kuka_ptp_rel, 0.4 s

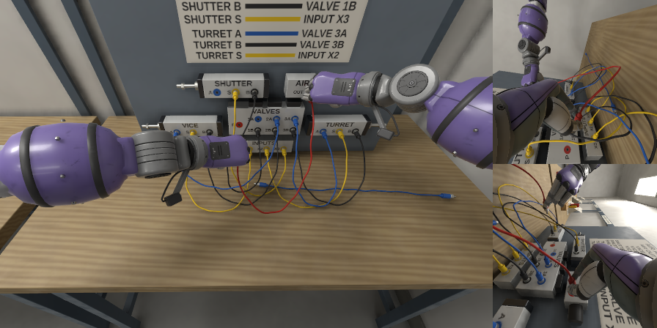R joints 95 52 -71 86 111 -25 -94, 680 -165 252, 83 12 -54, 0 98 20, 2, tips 14 34 124, 16 58 125, 6 45 64, -10 42 57. L joints 102 45 -97 109 34 -19 -3, 562 20 154, 70 -14 -70, 0 98 -20, 2, tips 14 -33 125, 16 -57 126, 7 -45 65, -10 -43 57. Torso joints 441. Base. Head 0 45. Camera 164 0 528, 71 0 -70, 0 -100 0

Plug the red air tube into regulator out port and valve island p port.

R: PTP_REL {A1 -0.05, A2 -0.03, A3 0.06, A4 -0.09, A5 0.09, A6 -0.05, A7 -0.12}
R: GRIP(0.0)
L: PTP_REL {A1 -0.07, A2 -0.98, A3 0.05, A4 -0.98, A5 0.06, A6 0.00, A7 0.02}
L: GRIP(0.5)
